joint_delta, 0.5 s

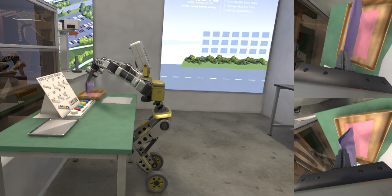R joints 122 52 -104 79 -70 71 -69, 574 -274 179, 47 30 -83, -87 -2 -49, 2. L joints 121 5 -104 67 105 -63 -32, 571 -66 180, 48 -29 -83, -86 -1 -50, 2. Torso joints 220. Base. Camera 101 1837 460, -4 -97 -22, -100 3 5

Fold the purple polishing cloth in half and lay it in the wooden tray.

R415447501408490426444501 L419461487396463544443501 B500500500
